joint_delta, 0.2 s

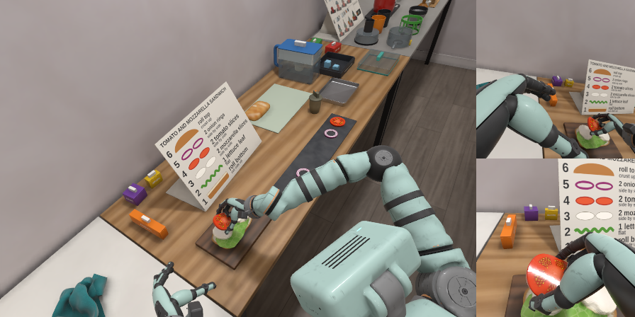R joints 132 51 -104 101 68 -43 138, 654 32 104, 11 63 -77, 99 -15 2, 38, tips 12 3 105, 13 72 105, 5 37 58. L joints 26 101 50 137 115 -81 145, 449 208 310, 40 -77 -49, -87 -49 6, 81, tips 13 10 103, 18 -89 104, 3 -89 105. Torso joints 77. Base. Camera 137 240 887, 63 -35 -69, -56 -83 -9

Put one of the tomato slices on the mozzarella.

R468494508504455493530485t500503500i500496500m500500500 B500500500
